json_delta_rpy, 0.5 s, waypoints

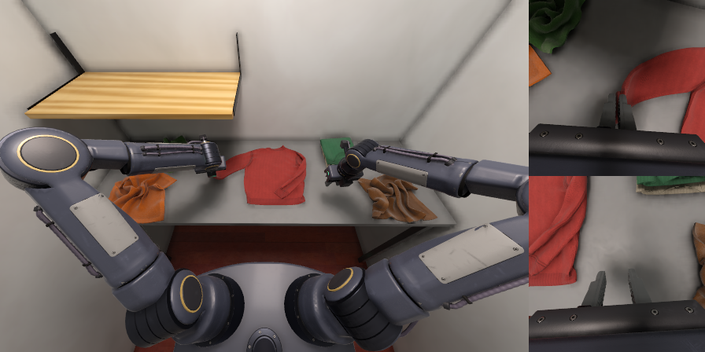R 453 -271 902, 26 2 -97, 9 -100 0, 32. L 532 227 891, 47 26 -85, 30 -95 -12, 3. Base. Head 0 52. Camera 48 -1 1469, 61 0 -79, 0 -100 0

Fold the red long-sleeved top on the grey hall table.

{"right": {"position": {"x": 0.1, "y": 0.2, "z": 0.3}}, "left": {"position": {"x": -10.2, "y": -65.4, "z": 21.3}, "rotation": {"roll": 9.0, "pitch": 2.8, "yaw": -11.7}, "grip": 0.00}, "base": {"forward": 0.0, "left": -0.1, "turn_left": 0.0}, "head": {"pan": 0.2, "tilt": -0.1}}
